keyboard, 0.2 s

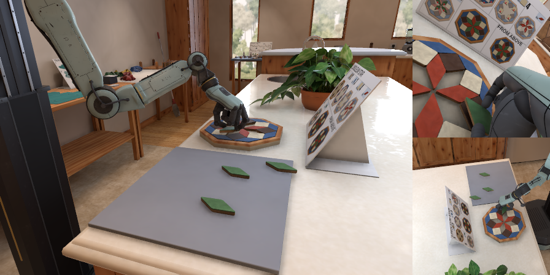R 79 331 936, -1 100 -1, 87 0 -50, 19, tips 22 29 130, 23 81 131, 8 54 76, -13 52 67. Base. Camera 1297, -1 36 93, 100 3 0

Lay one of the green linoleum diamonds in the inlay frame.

> d11 f4 w29 q6 x15
